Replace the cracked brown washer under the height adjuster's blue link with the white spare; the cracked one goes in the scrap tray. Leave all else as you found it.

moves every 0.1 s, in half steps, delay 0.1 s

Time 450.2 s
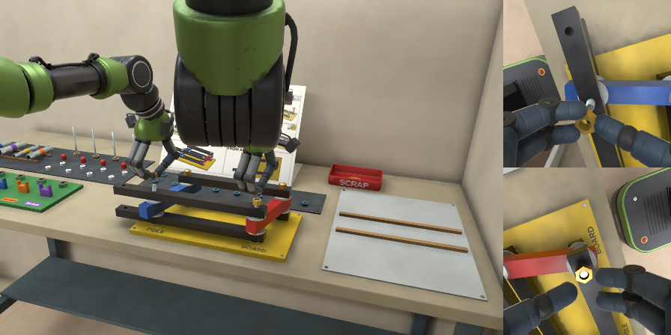C523 R505594444495599491448489415019t500481629i512517630m488517630e496524349 L448595462492599490563513577008t500514629i512491630m488487630e401523378

Ri500502500m500502500 L498512498
hold
hold
L500500500
hold
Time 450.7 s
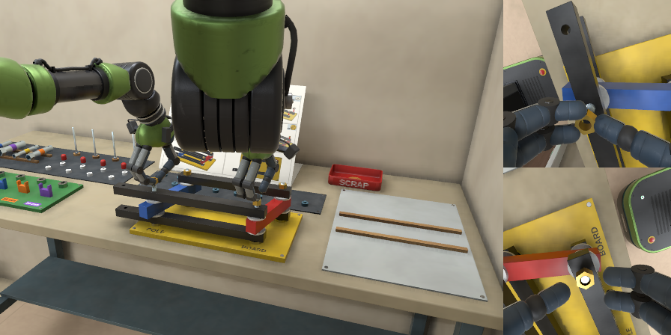C523 R505597444496600494448493415028t500477629i512522631m488521631e496524347 L448598462492599489562514577008t500514629i512491630m488487630e401523379

hold
R500504498 L500502498
R500510498 L500508498
R500514498 L500510498
R498516500500502498500 L500512498502498500500
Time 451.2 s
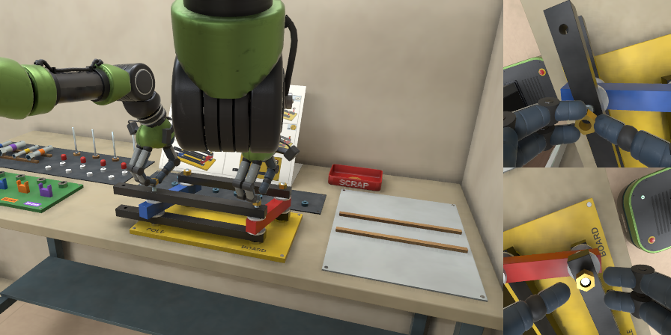C523 R505598444496600494448493415028t500477629i512522631m488521631e496524347 L448599462492599489562514577008t500514629i512491630m488487630e402523380

R498516500 L500512498t500497498i500502499
R498516498 L500512498
R500510498 L500508498500500500500
hold
hold
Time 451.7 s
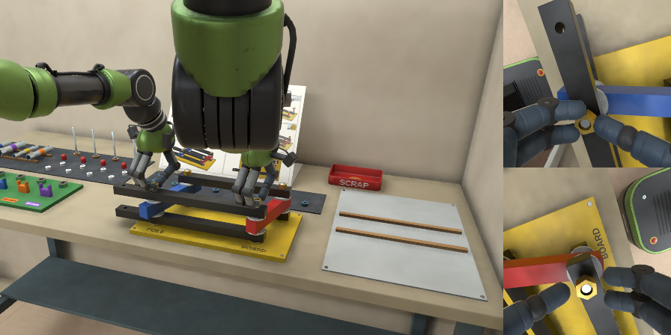C523 R505601444497600494447493416028t500477629i512522631m488521631e496524348 L448601462492599489562514577008t500514629i512490631m488487630e402523380

Rt500504500i500496500m500496500 Lt500496498i500504499m500504498
Rt500505500i500495500m500495500
Rt500505500i500495500m500495500 Lm500505498
Rt500505500i500495500m500495500 Lt500495498i500504498
Rt500505500i500495500m500495500
Rt500505500i500495500m500495500
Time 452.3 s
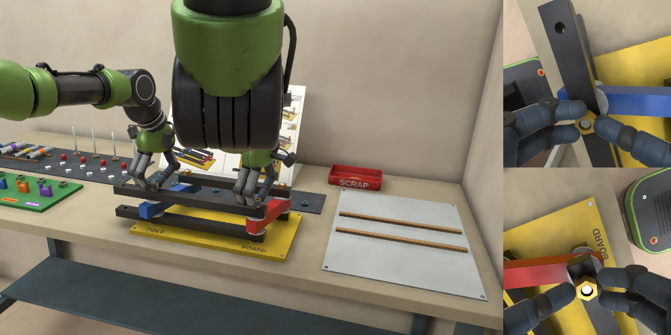C523 R505601444497600494447493416017t500482629i512517631m488516631e496524348 L448601462491599489562514577007t500514629i512491631m488488630e402523380

Rt500499500i500495500m500495500
Ri500495500m500497500
Ri500495500m500500499
Ri500495500
Ri500494500
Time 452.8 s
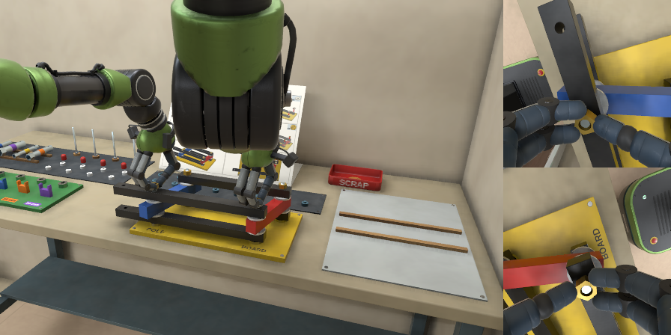C523 R505601444497600494447493416011t500483630i512509631m488512631e496524348 L448601462491599489562514577007t500514629i512491631m488487630e402523380

Rt500502499i500499499m500498500
Rt500504498i500498498m500496499
Rm500497499
Ri500498498m500497499
hold
Rt500504498i500497498
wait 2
R500500498502512500500 L500500498500512500500
R500500500502528500500 L500500498500526500500
R500500498500556500500 L500500498500554500500
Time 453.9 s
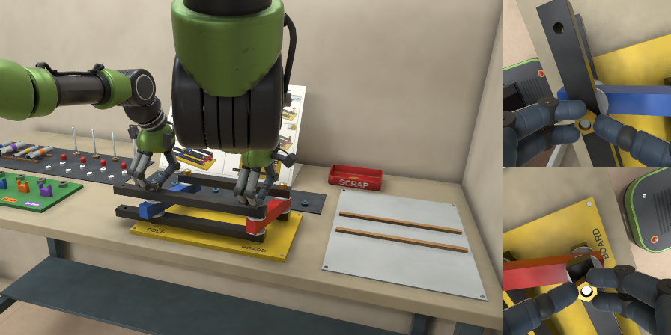C523 R505601444497600495444494417009t500484629i512508631m488511630e496524348 L448601462491599489564514575007t500514629i512490631m488488630e402523380

R500500500500580500500 L500500498500578500500
R500500500500598500500 L502500498500596500500t500496498m500504498
R500500500500606500500t500503499m500496498 L502500498500606500500t500497498
R500500498500610500500 L502500498500608498500t500496498
R500500498500610498500t500504498m500495497 L502500498500608498500
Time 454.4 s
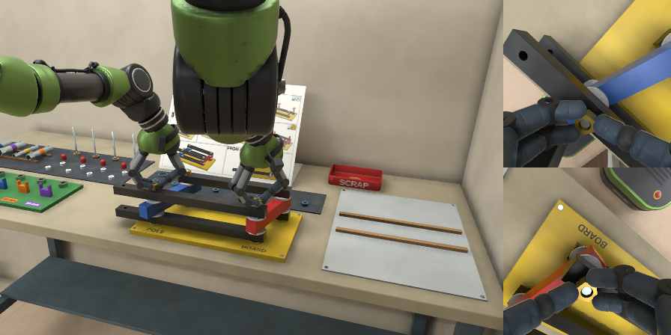C523 R505601444493600497411493456009t500484629i512508631m488511630e494522354 L448601462486599495593515534007t500514629i512491631m488488630e402522383

R500500498500612498500t500505498 L502500498500608498500t500495497i500505497
R502500498498612500500 L502500498500608500500
R502498498498610500500 L502500498500608500500
R502500498498610500500 L502500498498608500500i500505498
R500500498498610500500 L502500498498608500500
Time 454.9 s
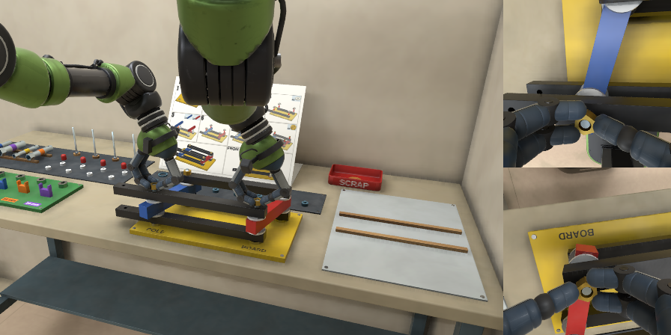C523 R505601444494600504408493539008t500484629i512508630m488511630e494517366 L448602462487599508587515453007t500514628i512491631m488488630e405519390

R500500496500612500500 L500500496498608500500
R500500496500612502500 L500500496498608500500
R500498496500610502500 L500500496498608500500
R500498496498610502500 L500500496500608500500
R500498496498610502500 L498500496500608502500
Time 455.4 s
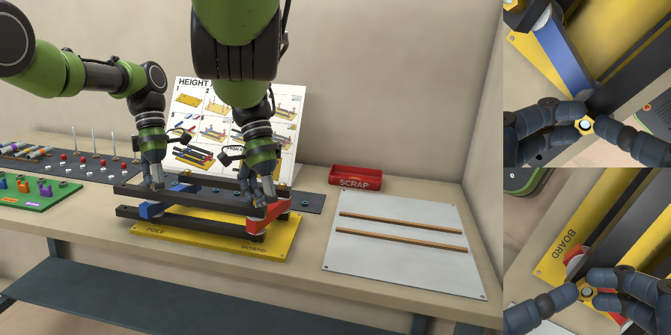C523 R505601445498600508463492593008t500485629i512508630m488511630e496512376 L448602462496599514530515406007t500514628i512491631m488488630e409515397

R500500496498612502500 L498500498500608502500
R500500496500612502500 L498500498500608502500
R500500496500612502500 L498500498500608502500
R500500496502610502500 L498500498500608502500
R498500496502610504500 L498500498500610502500
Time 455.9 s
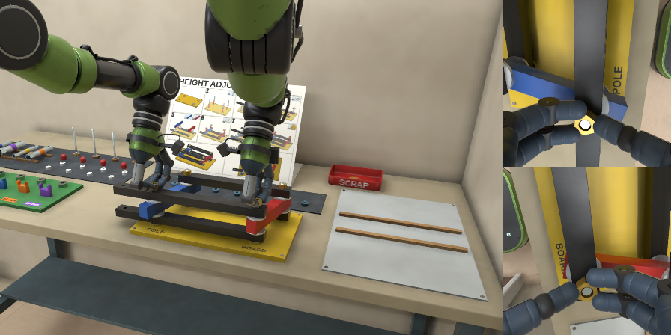C523 R505601445504600507539492592008t500485629i512508630m488511630e501510378 L448602462507599513457515411007t500513628i512491631m488488630e412513399

R498500496502612504500t500504498i500498499m500494496 L498500498502610502500
R498500496502612504500 L498500498502610502500
R498498496502612502500 L498500498502608502500
R498500498502612502500 L498500500502608502500
R498500498502612502500 L498500500502608502500
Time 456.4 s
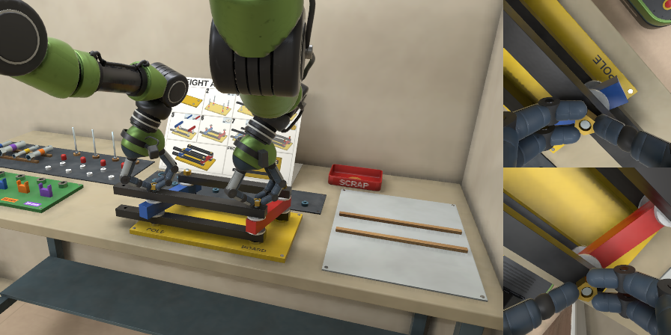C523 R506601444508600503592492537008t500485629i512508631m488511630e503515370 L448602462514599504407515466007t500514628i512491631m488488630e414515396

R498500498502612502500 L498500500502610502500
R498498498502612502500 L500500500504610502500
R498498498504610502500 L500500500504610500500
R498498498504610502500 L500500502504608500500
R498500498504610502500 L500500502502608500500
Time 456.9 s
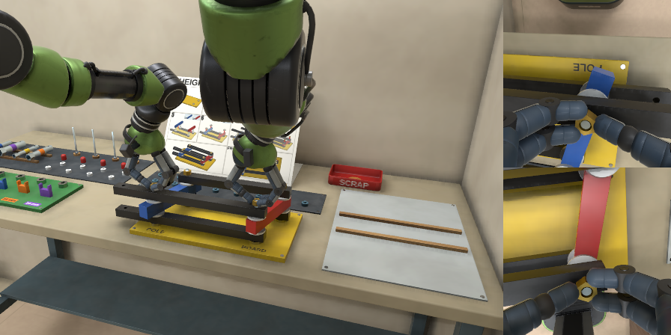C523 R506601444508600497594492468008t500485629i512508631m488511630e502520358 L448602461514599494407515533007t500514628i512491631m488488630e411518389

R498500498504612500500 L500500502504610500500
R498500500504612500500 L500500502504610500500
R498498500504608500500 L500500502504606500500
R498498500504588500500 L500500502504586500500
R498498500504562500500t500503499i500498500m500495497 L500500500504560498500t500497499i500503498m500503499
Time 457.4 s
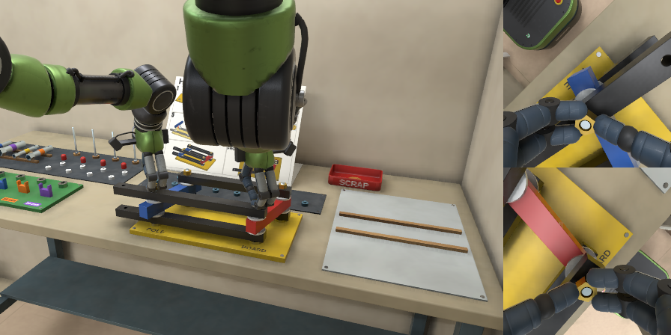C523 R505601444504600493544492411008t500484629i512508630m488510630e499523349 L448602461506599486456515589007t500514628i512491631m488488630e407521383

Rt500501500i500499500m500498499 L500498500t500499500i500501500m500501500
R500496500502510500500t500499500i500501500m500501500 L500496500502510498500t500501500i500499500m500499500
Rt500498500i500502500m500502500 Lt500502500i500498500m500498500
Rt500497500i500504500m500504500 Lt500503500i500496500m500496500
Rt500496500i500505500m500504500 Lt500504500i500495500m500495500
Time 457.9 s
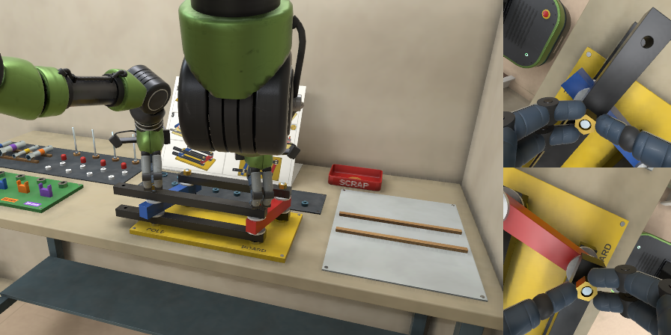C523 R505601444501600493520493402012t500483629i512510631m488512630e498524347 L448602462503599486480514597010t500516629i512490631m488486630e405522381

Rt500493500i500513499m500510500 Lt500507500i500487499m500491500
Rt500496500m500508500 Lt500505500i500487499m500493500
Ri500507500 Li500493500m500496500
hold
R498498498500492500500 L500498498500492500500i500501500
